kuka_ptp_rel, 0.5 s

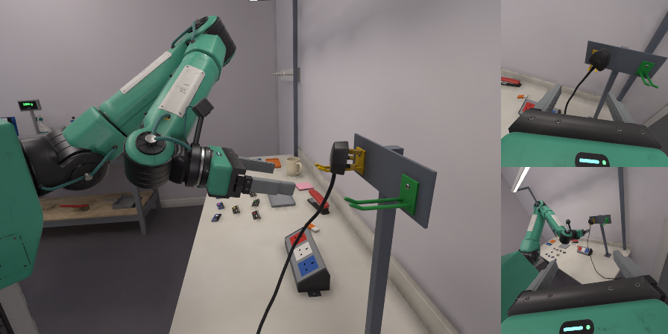R joints 59 21 -7 111 -75 88 -5, 504 -106 1390, -1 98 -20, 99 -2 -14, 110. L joints -26 129 24 141 49 -105 -52, 477 446 1241, 52 81 -28, 83 -55 -3, 88. Torso joints 700. Camera 748 100 1409, -66 68 -32, 73 68 -6

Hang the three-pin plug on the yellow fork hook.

L: PTP_REL {A1 -0.12, A2 0.16, A3 0.68, A4 0.20, A5 1.47, A6 -0.14, A7 0.30}
